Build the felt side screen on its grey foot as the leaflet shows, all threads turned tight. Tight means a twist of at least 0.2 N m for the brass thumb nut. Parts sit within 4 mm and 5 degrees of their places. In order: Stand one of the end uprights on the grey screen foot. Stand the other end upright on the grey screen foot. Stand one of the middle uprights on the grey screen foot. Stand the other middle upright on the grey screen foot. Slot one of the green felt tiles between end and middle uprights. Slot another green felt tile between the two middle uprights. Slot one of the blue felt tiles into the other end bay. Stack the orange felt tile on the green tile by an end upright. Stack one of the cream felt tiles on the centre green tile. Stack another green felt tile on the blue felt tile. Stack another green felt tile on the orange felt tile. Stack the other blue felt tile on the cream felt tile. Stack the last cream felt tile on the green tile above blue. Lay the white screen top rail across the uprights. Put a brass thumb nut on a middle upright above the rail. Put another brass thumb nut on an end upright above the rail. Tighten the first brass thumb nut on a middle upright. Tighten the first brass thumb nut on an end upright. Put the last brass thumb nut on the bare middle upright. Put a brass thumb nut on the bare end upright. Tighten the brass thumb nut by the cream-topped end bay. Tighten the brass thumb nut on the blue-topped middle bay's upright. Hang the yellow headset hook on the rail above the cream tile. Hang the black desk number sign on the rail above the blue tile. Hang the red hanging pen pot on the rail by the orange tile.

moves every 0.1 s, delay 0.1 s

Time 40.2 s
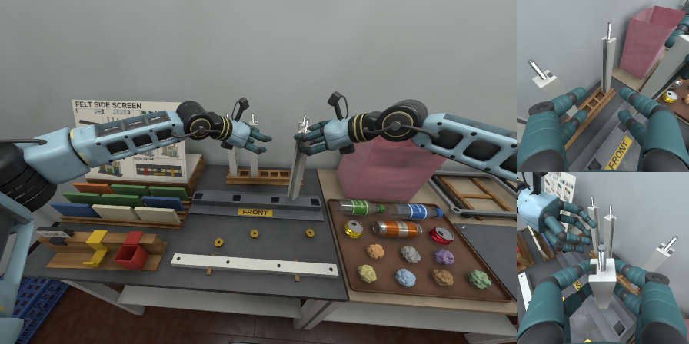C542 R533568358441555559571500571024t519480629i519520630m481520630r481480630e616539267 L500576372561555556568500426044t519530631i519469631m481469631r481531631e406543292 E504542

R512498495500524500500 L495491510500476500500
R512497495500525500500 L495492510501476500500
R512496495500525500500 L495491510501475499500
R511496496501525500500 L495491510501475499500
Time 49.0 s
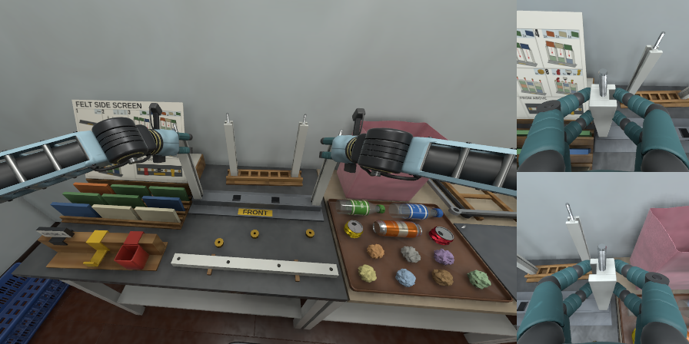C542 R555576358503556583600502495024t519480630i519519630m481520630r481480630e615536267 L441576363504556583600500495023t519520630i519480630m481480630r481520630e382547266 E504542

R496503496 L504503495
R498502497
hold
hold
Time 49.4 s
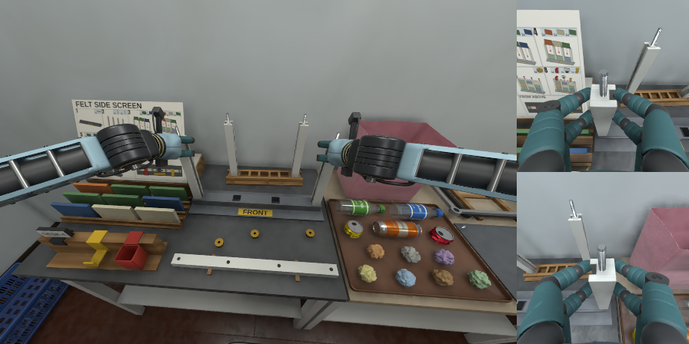C542 R554577357504555583600501495024t519480630i519519630m481520630r481480630e614537268 L441577362504556583600500495023t519520630i519480630m481480630r481520630e382547266 E504542

hold
R500504498 L501504497
R499509497 L502509497
R499514497 L502514497
R499515498t500513496i500476489m500476489r500524489 L502515498t500486495i500525489m500525489r500475489
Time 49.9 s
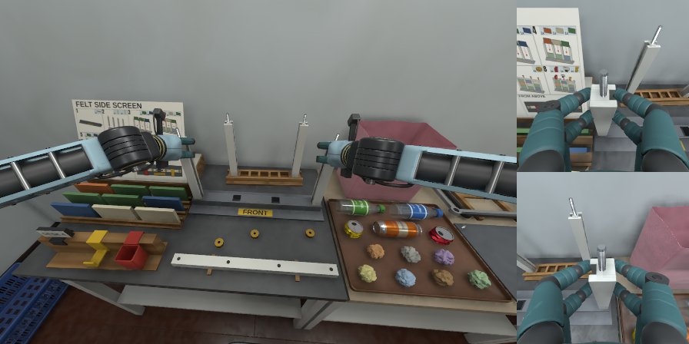C542 R554579356504555583600501495024t519480630i519519630m481520630r481480630e614538268 L442579362504556583600501495023t519520630i519481630m481480630r481520630e382548266 E504542

Rt500504499i500492497m500491497r500509497 L501510498t500495498i500509497m500509497r500491497
R500505498t500499500i500501500m500501500r500499500 Lt500501500i500499500m500499500r500501500
Rt500497500i500503500m500503500r500497500 Lt500503500i500497500m500497500r500503500
Rt500495500i500505500m500505500r500495500 Lt500504500i500495500m500495500r500505500
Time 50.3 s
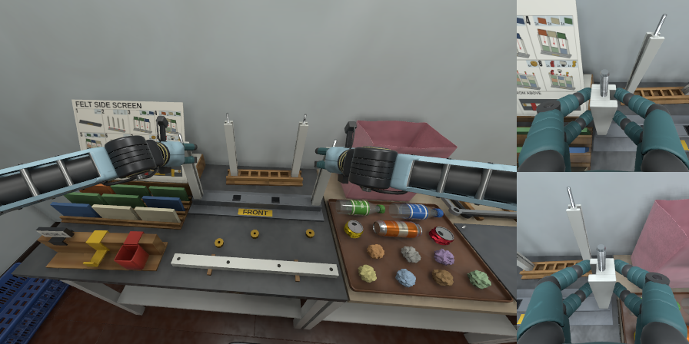C542 R553583356504555583600501495027t519478630i519521630m481521630r481478630e614539269 L442583362504556583600501495027t518522630i519479630m481479630r481522630e382549266 E504542

Rt500492500i500509500m500509500r500492500 Lt500508500i500491500m500491500r500508500
Rt500493501i500508501m500508501r500493501 Lt500507501r500507501
Rt500496501 Li500494501
Lm500498501
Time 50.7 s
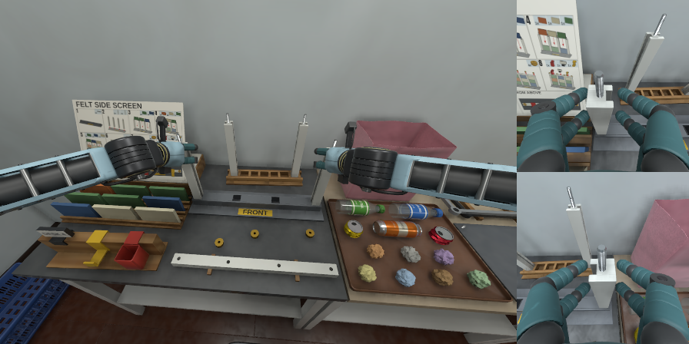C542 R553583356504555583600501495042t519470630i519529630m481529631r481471631e614539269 L442583362504556583600500495042t518529630i519471630m481471630r481529630e382549266 E504542

hold
hold
R500494499 L500493499e501496501
R500486499 L500484499e500493500
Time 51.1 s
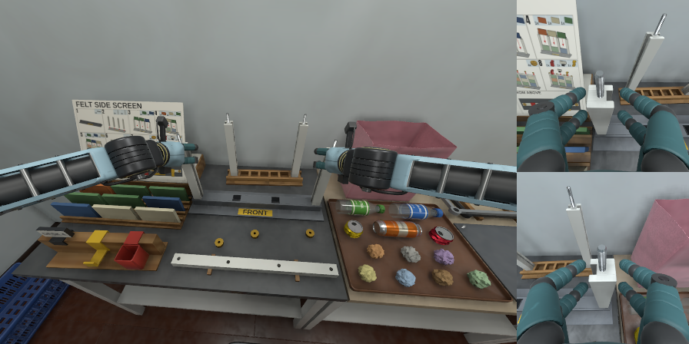C542 R553583356504555583600501495044t519470631i519530631m481530631r481470631e614539269 L442583362504556583600500495045t518531631i519469631m481470631r481530631e382548266 E504542

R500472499 L500469499e501489500
R500460499 L501454500
R499448501e497481495 L506444503
R497443506e493477499 L514441508
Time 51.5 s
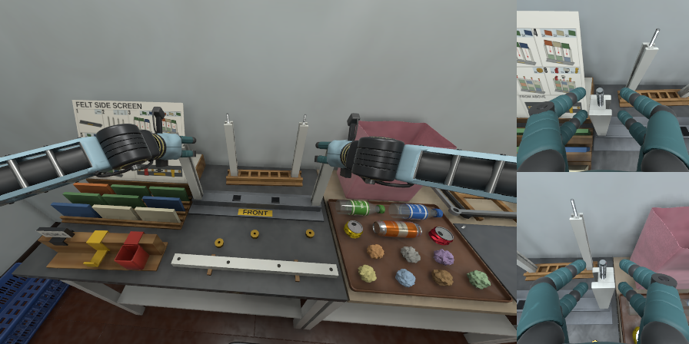C542 R553573356504555583600501495044t519470631i519530631m481530631r481470631e614535268 L442572362504556583600500495045t518531631i519469631m481470631r481530631e383544266 E504542

R490451520e483478511 L528453518
R483466535e473482523 L542471529
R476488547500499500500 L551493536501499500500
R474506551501498500500 L553509538
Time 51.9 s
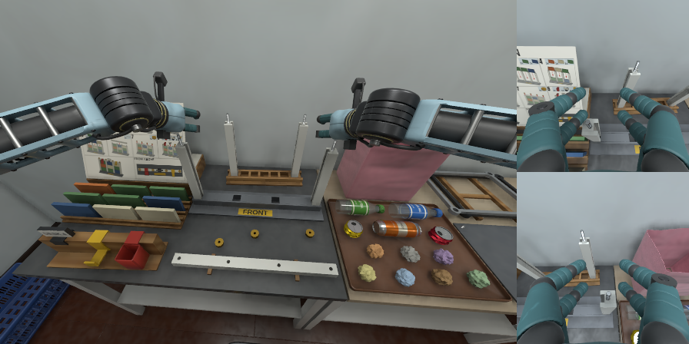C542 R550559364504556583600500495044t519470631i519530631m481530631r481470631e607528274 L451558369504556583600500495045t518531631i519469631m481470631r481530631e392538279 E504542

R476520547501497500500 L550521535502498500500
R479526539 L545526529502498499500
R484523528501497500500 L535523521502498499500
R489518519 L525518514
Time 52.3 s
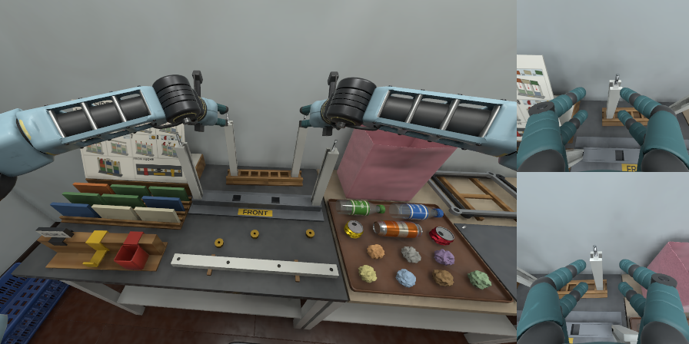C542 R541564379502556583600500497044t519470631i519530631m481530631r481470631e596531282 L467564381502556583600500497045t518531631i519469631m481470631r481530631e405538290 E504542

R494511510 L514511507501499500500
hold
hold
L500500499
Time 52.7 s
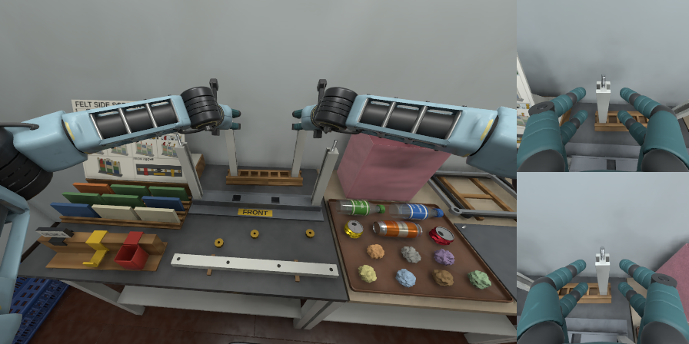C542 R539568383501555583600500499044t519470631i519530631m481530631r481470631e594532284 L472568384501555583600500499045t518531631i519469631m481470631r481530631e409539292 E504542

hold
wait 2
R500503503 L500503503
R500507508 L500507508
R500514517 L501514518
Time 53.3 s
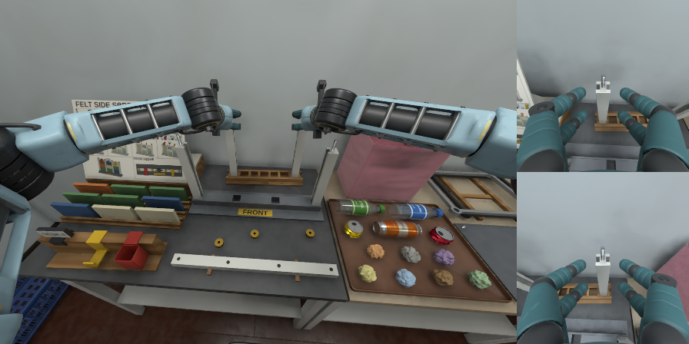C542 R539569384501555583600500499044t519470631i519530631m481530631r481470631e594533285 L472569385501555584600500499045t518531631i519469631m481470631r481530631e410539293 E504542

R501521524 L501520525
R501524525 L501524527
R501524522 L501524524
R501521517 L500521518
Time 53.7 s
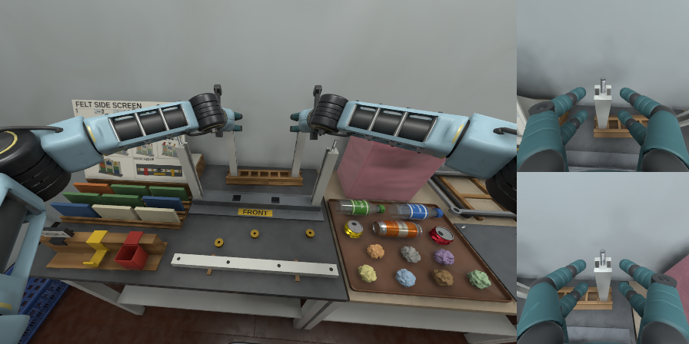C542 R539576391501556583600500499044t519470631i519530631m481530631r481470631e589537289 L472575393501555583600500499045t518531631i519469631m481470631r481530631e414543296 E504542

R500518512t500506500i500494500m500494500r500506500 L500518512t500494500i500506500m500506500r500494500e511508506
R501515508t500502500i500497500m500496500r500504500 L500515507t500498500i500504499m500504499r500497499e508506504
R500512505t500510498i500485497m500485497r500515497 L500512505t500491498i500515496m500515496r500485496e507503503
R500509502t500505500i500495500m500495500r500505500 L500508503t500495500i500505500m500505500r500495500e505503502
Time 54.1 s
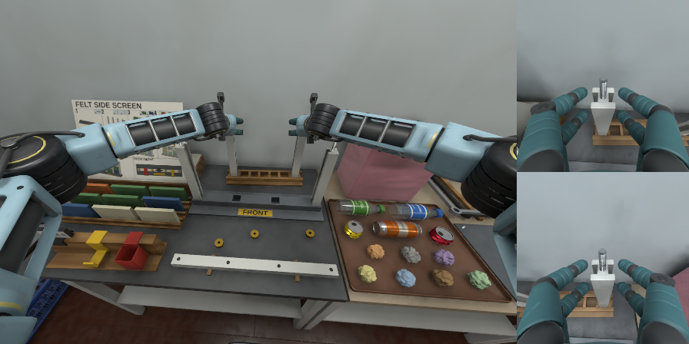C542 R539582396501555583600500499038t519473631i519527631m481527631r481474631e586541290 L472582397501555583600500499038t518527631i519473631m481474631r481527631e417545297 E504542

Ri500496500m500495500r500505500 L500504501i500504501m500504501
Rt500499501i500501501m500501501r500500501 Lt500498501i500496501m500497501r500504501
Rt500508498i500486496m500486496r500514496 Lt500496499i500508498m500508498r500493498
Rt500517494i500474489m500473489r500526489 L500500499t500487495i500521492m500521491r500479492
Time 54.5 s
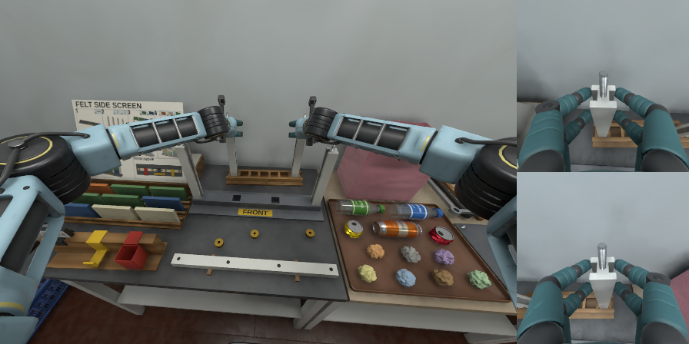C542 R539583397501555583600500499029t519477631i519522631m481523631r481478631e586541291 L472583398501555584600500499029t518522631i519477631m481477631r481523631e417545298 E504542

Rt500522490i500467483m500466482r500533482 Lt500480491i500533484m500533484r500467485
R500496499t500520491i500469484m500468484r500532483 L500497498t500480492r500468485
R500491499t500519492i500470485m500469484r500531484 L500492498t500481492
R500484498i500469484r500531484 L500485498
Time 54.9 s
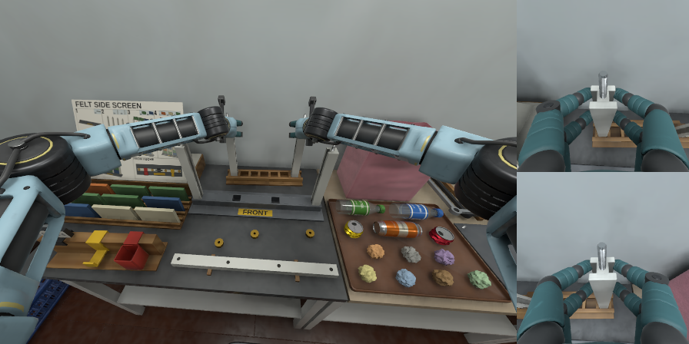C542 R539583397501555583600500499024t518480630i519520630m481520630r481480630e586541291 L472583398501555583600500499024t518520629i519480630m481480630r481520630e417545297 E504542

R500476496m500468484e499488498 L500478498r500470485
R498472488500501500500 L500474492
R495472478500502500500 L500473483500502500500
R490475465499503501500 L499475471499503499500
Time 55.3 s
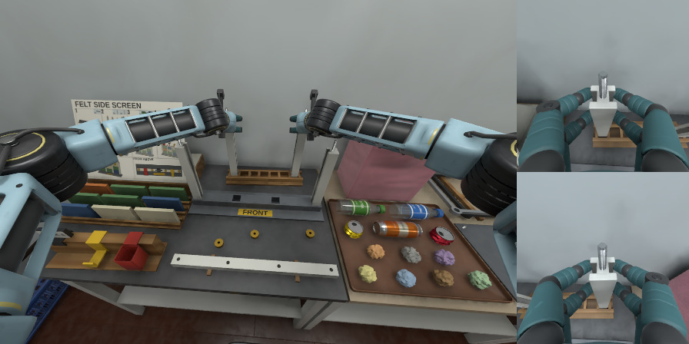C542 R539576395501555583600500498024t518480630i519520630m481520631r481480630e587537289 L472577397501555583600500498023t518520629i519480630m481480630r481520630e416542296 E504542

R484478455497503504500 L498476459498504498500
R478483448494502507500 L497481450495503495500
R473489446491501510500 L495487446491502492500
R472496449490501510500 L495495449488501490500
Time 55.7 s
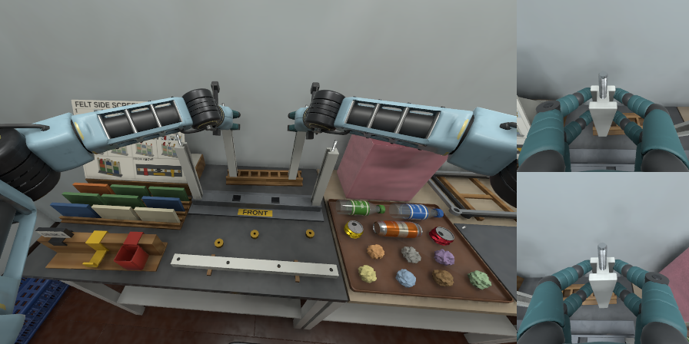C542 R534570381501558581600505495024t518480630i519520630m481520631r481480630e592532285 L472570384506557582600497495023t518520629i519480630m481480630r481520630e406539291 E504542

R474501456491500510500e503494496 L495502457488500490500
R480506466493500508500 L496507468490500492500
R488510478495500505500 L498510480
R494511488497500503500 L500510489
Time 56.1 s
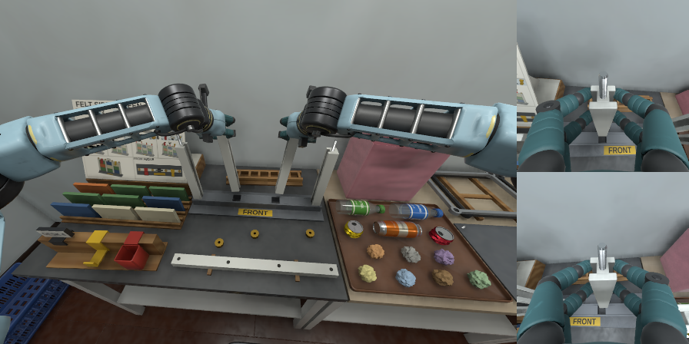C542 R526571367495565575599515494024t518480630i519520630m481520631r481480630e594530284 L470571371513565575599486495023t518520629i519480630m481480630r481520630e400540286 E504542

R498508495 L500507495
R500505498 L500504498
R500502498 L500502498
hold
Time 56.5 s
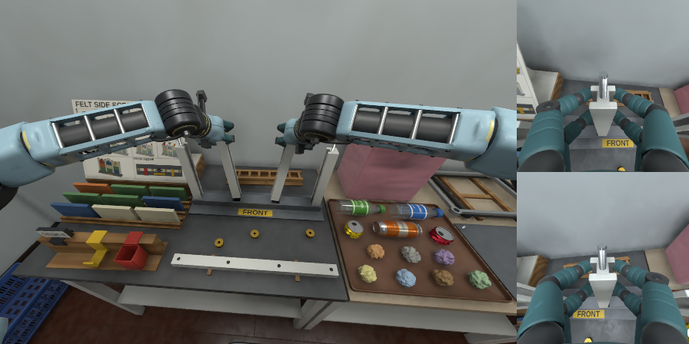C542 R525573366494567574599516494024t518480630i519520630m481520631r481480630e594531284 L470573369514567573599484495023t518520629i519480630m481480630r481520630e399541286 E504542

hold
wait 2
R501501499499501500500 L501501498499500499500
R501504499499502500500 L502504497498501499500
R500506499 L502505497
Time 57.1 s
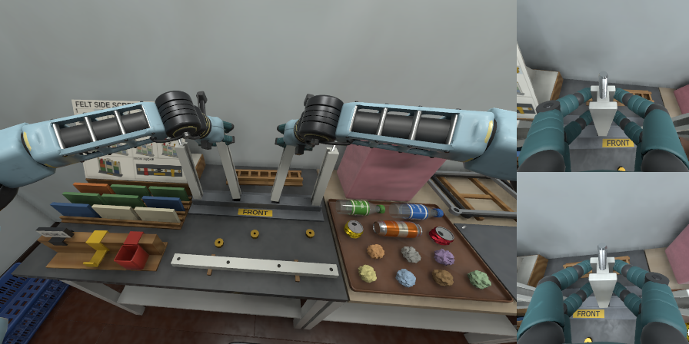C542 R525574366494567574598516493024t518480630i519520630m481520631r481480630e593532285 L470574369514567573599484495023t518520629i519480630m481480630r481520630e399541286 E504542

R500506498499501500500 L501506498
R501504499 L500504499
R502502499 L499502500
R504501501 L497501501
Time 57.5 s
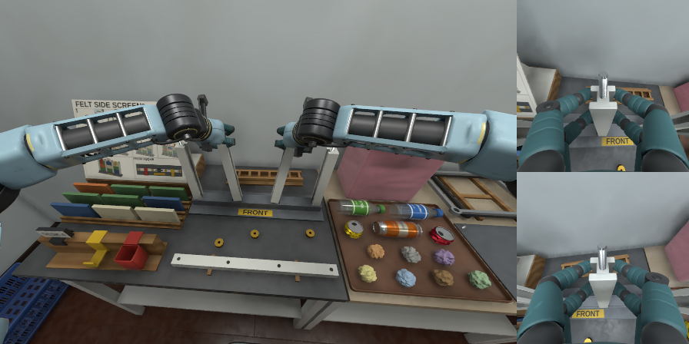C542 R525576366495568573598516492024t518480630i519520630m481520631r481480630e593532285 L471576369515568572598483495023t518520629i519480630m481480630r481520630e399542286 E504542

R505500503 L496500503
R506499503501500499500 L495500504500500501500
R505499502 L496499503501500501500
R499499497503500497500 L501499497503500503500
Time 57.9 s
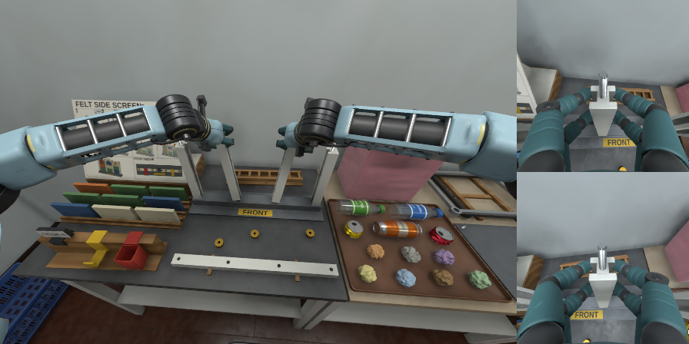C542 R526577367495568573598515492024t518480630i519520630m481520631r481480630e593533285 L469576370515568572599484495023t518520629i519480630m481480630r481520630e399542286 E504542

R493498492504500496500 L507498491505500504500e504495502
R487498486506500493500 L513497484507500506500
R483498483507500491500 L516497481509500507500
R481499482508500490500 L518498479509500508500
